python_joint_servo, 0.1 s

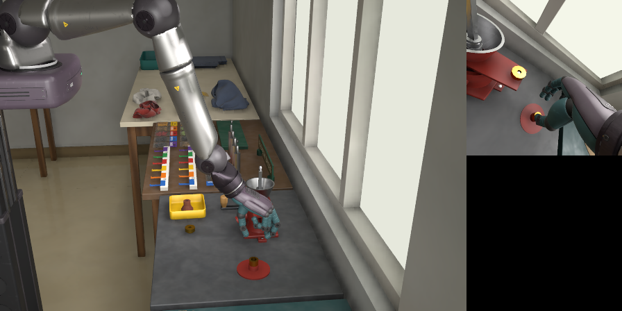R joints 27 85 10 79 -10 -19 -12, 595 -148 95, -1 0 -100, 99 -12 -1, 38, tips 15 20 124, 24 73 126, 7 74 125, -10 40 66, -22 39 60. Torso joints 970. Base. Camera 423 -1215 751, 10 92 -38, 99 -10 0
arm.servo_j([0.478, 1.485, 0.175, 1.387, -0.183, -0.335, -0.204])
arm.gripper.move(0.038)
arm.move_thumb(0.015, 0.020, 0.124)
arm.move_index(0.024, 0.073, 0.126)
arm.move_middle(0.007, 0.074, 0.125)
arm.move_ring(-0.010, 0.040, 0.066)
arm.move_little(-0.022, 0.039, 0.060)
torso.move(0.970)
base.move(0.000, 0.000, 0.000)

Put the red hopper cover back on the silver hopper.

arm.servo_j([0.635, 1.597, 0.280, 1.286, -0.446, -0.281, -0.241])
arm.move_middle(0.007, 0.075, 0.125)
arm.move_ring(-0.010, 0.041, 0.066)
arm.move_little(-0.021, 0.039, 0.059)
